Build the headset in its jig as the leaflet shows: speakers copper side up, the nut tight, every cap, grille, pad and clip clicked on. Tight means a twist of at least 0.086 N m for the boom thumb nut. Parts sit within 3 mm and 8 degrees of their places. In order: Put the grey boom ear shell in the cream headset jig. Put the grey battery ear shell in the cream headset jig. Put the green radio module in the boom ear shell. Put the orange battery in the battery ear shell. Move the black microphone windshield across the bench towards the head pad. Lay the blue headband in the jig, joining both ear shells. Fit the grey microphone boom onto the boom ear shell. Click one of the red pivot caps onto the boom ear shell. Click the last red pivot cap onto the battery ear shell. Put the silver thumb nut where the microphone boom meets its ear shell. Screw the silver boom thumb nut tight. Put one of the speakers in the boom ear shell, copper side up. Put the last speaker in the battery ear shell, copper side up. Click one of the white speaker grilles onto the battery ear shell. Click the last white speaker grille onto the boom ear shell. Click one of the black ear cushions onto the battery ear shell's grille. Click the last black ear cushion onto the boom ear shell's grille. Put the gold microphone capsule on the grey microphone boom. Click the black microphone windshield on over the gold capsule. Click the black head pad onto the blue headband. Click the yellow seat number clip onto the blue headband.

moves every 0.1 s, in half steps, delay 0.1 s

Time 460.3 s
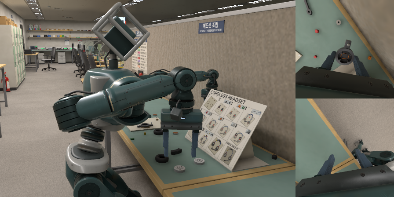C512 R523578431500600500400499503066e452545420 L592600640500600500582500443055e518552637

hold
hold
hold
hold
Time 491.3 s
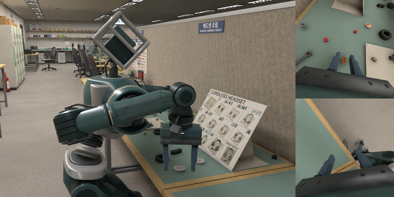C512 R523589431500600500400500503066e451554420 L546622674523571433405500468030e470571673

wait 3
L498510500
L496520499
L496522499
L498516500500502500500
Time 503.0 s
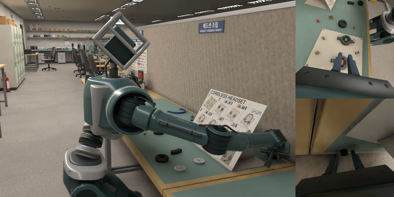C512 R643625540535562571410500544039e558580467 L486604675523571433405500467018e413558667

hold
R500500498500500500471
hold
R500500500
hold
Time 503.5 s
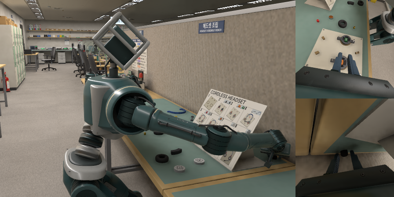C512 R643626540535562571410500544029e558580467 L486604675523571433406500467018e413558667

hold
hold
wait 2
R499490496
R496480487
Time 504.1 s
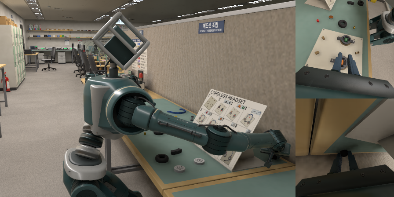C512 R643626540535562571410500544020e558580467 L486604675523571433406500467018e413558667

R495476464
R493478440
R484478413
R470480399
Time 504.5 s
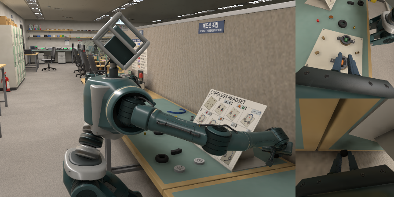C512 R642621533535562570410500545020e556578461 L486604675523571433406500467018e413558667

R452480397
R434480406
R417480421
R404478437
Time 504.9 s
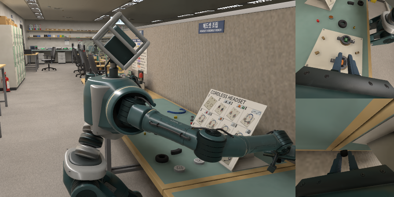C512 R633617512536562570411500545020e545575441 L486604675523571433406500467018e413558667

R394480449
R390480459500496500500
R386480468500488500500
R382480480500482502500
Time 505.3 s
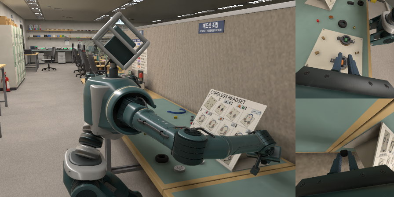C512 R611613499535561571410501544020e526569424 L486604675523571433406500467018e413558667

R383484504502480502500
R388488532502478502500
R399492560500478502500
R415496584500478500500
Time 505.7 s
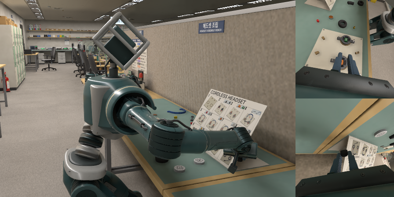C512 R586609499525561575405500532020e511561416 L486604675523571433406500467018e413558667

R430500601500478500500
R439502608500478500500
R445500610502480500500
R445500610502480500500e569530533
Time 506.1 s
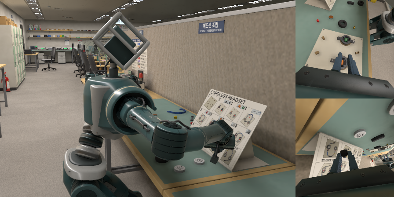C512 R570608519513562577401501516020e516564418 L486604675523571433406500467018e413558667

R443500609500480500500e577528545
R443500607500480500500
R443502605500480502500
R443502607500480500500
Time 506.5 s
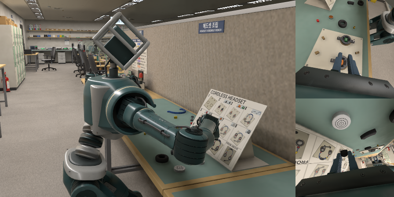C512 R558609542501562579400500501020e532571428 L486604675523571433405500467018e413558667

R445502606500480500500
R443504605502480500500e571526597
R442510603502480500500e562524601
R440520599500482500500
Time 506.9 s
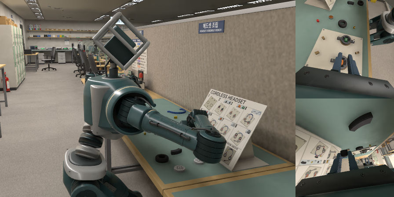C512 R545609565489562578401500486020e548577447 L486604675523571433405500467018e413558667

R438540590500482500500
R441554576500484500500
R453554552500490500500
R470544529
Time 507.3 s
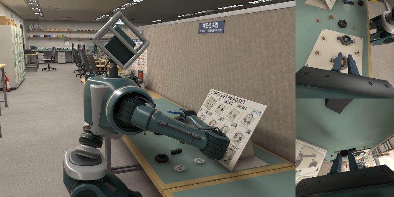C512 R532617585478562576404500473020e556585468 L486604675523571433406500467018e413558667

R484526511
R495510503
hold
hold
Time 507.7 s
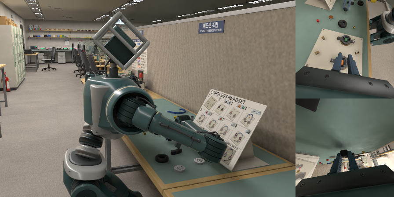C512 R527623589478562575404500471020e556590473 L486604675523571433406500467018e413558667

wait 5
R502500498
hold
hold
hold
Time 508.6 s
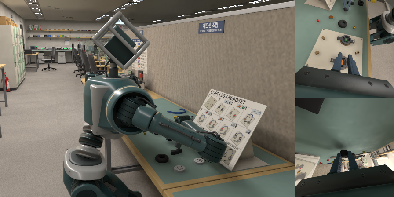C512 R528623588478562575404500471020e556590473 L486604675523571433406500467018e413558667

R500508500
R500516500
R500518500
R500512500500500500519
hold
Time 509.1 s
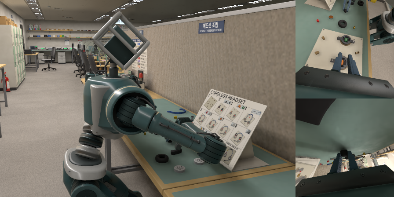C512 R528625589478562575404500471020e555591473 L486604675523571433406500467018e413558667

R500502500
hold
hold
hold
R500476500e508482501
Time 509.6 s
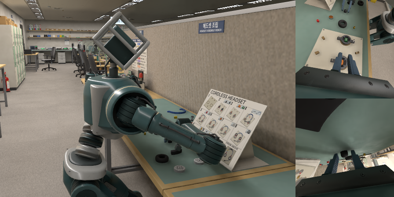C512 R528626589478562575404500471039e555592473 L486604675523571433406500467018e413558667

R500450500
R503434493
R508432479
R523444441
